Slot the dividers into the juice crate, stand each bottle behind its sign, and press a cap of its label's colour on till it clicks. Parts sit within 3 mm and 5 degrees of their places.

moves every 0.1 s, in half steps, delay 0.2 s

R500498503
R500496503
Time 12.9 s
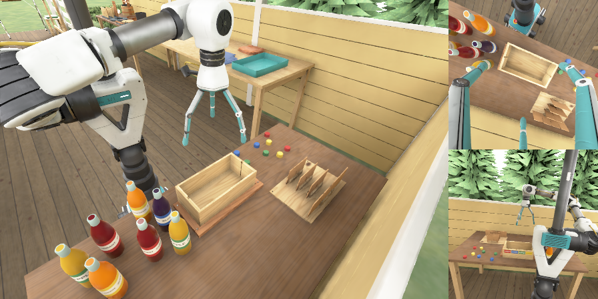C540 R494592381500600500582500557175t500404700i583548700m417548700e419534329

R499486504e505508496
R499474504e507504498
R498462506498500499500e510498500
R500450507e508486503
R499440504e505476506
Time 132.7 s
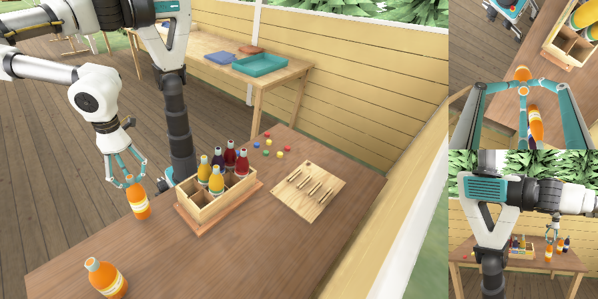C540 R431621360500600500567499426018t500485698i514508699m486508698e344530384

R585400540
R594414541
R605432547
R612454550
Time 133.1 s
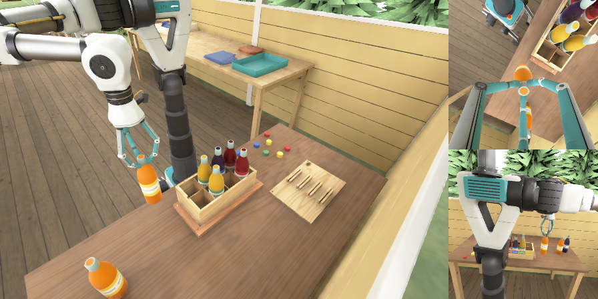C540 R444605366500600500567499426018t500485698i514507699m487508699e353526378

R617476551e605490455
R611492549i477489490m520488491
R595500543
R571508532
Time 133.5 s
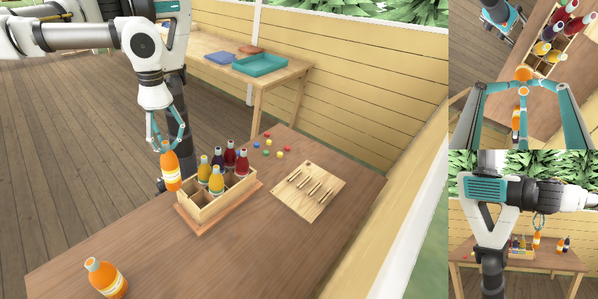C540 R462600373500600500567500426018t500485698i514507699m487508699e371525370

R542518521
R518520513
R505514506
hold
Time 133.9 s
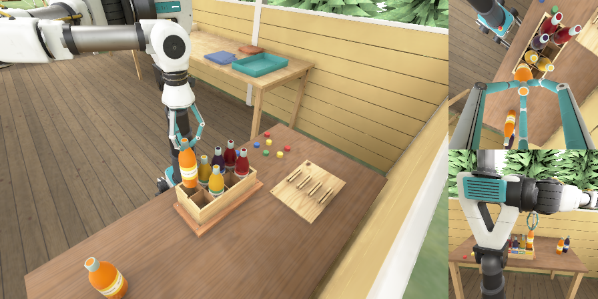C540 R471603377500600500567500426018t500485698i514508699m487508699e381526367

R500496503
hold
hold
R500498503
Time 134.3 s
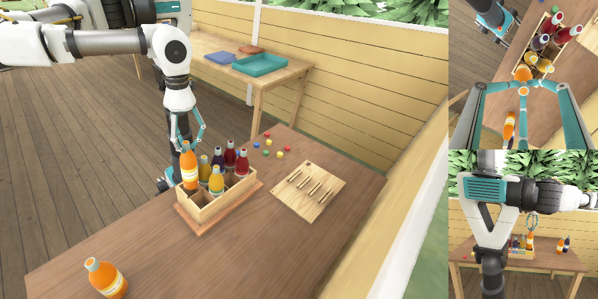C540 R472604377500600500567500426018t500485698i514508699m487508699e381527367

R500506500
R501528498
R502550501
R500572503
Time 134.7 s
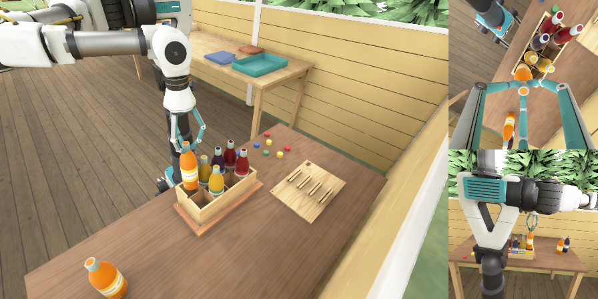C540 R472606377500600500567500426018t500485698i514508699m487508699e381528367

R500584503e500536503
R499584504
R499576504
R501560506
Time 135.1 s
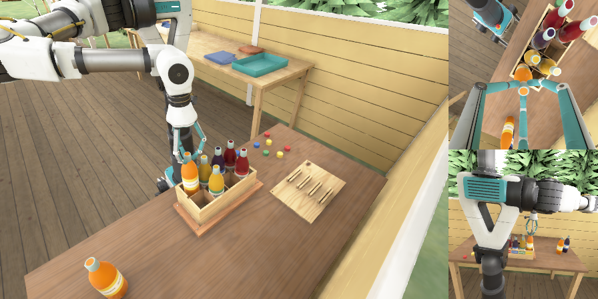C540 R472620376500600500567500426018t500485698i514508699m487508699e382534367

R501544506
R502524504
hold
hold
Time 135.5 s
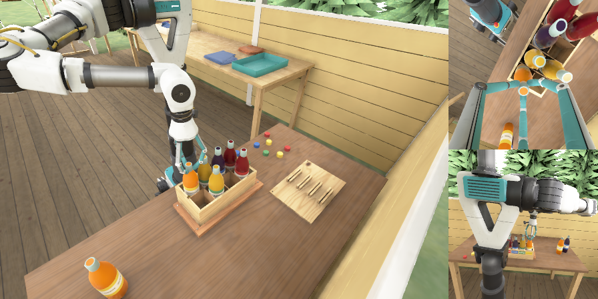C540 R472629377500600500567500426018t500485698i514508699m487508699e382538368

Rt500513496i477489491m521487491
hold
hold
R500498503t500507498i488495496m511494496
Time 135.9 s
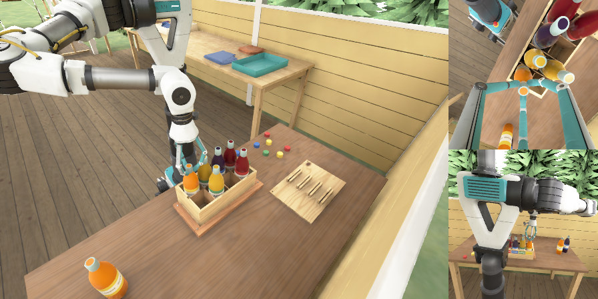C540 R472630377500600500567500426018t500485698i514508699m486507699e382539368

R500500503t500501500i501500500m500501500
Rt500499500i501501500m499501500
Rt500499500i501501500m499501500
Rt500498500i501501500m499501500
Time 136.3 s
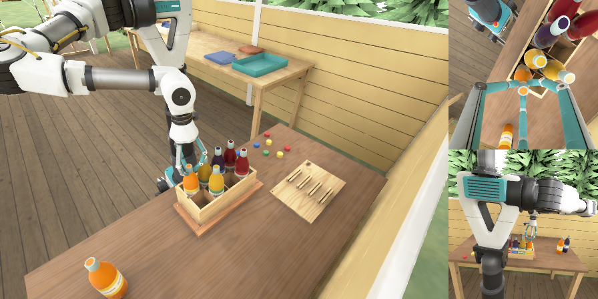C540 R472630376500600500567500426021t500483699i516509699m485508699e382539368

Rt500498500i502501500m498501500
Rt500494500i505503500m495503500
Rt500494500i505503500m495503500
hold
hold
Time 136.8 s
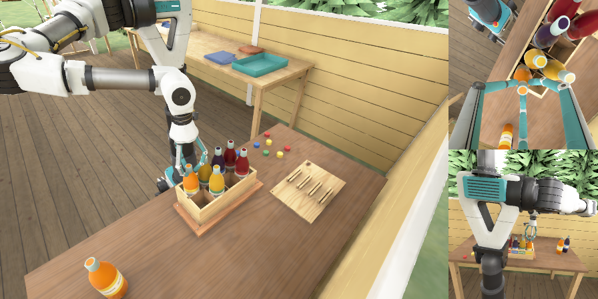C540 R472630376500600500567500426031t500478699i519511699m481510699e382539368

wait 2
R500496503
R500494503t500500501
R500480503
R499460504
R499446502
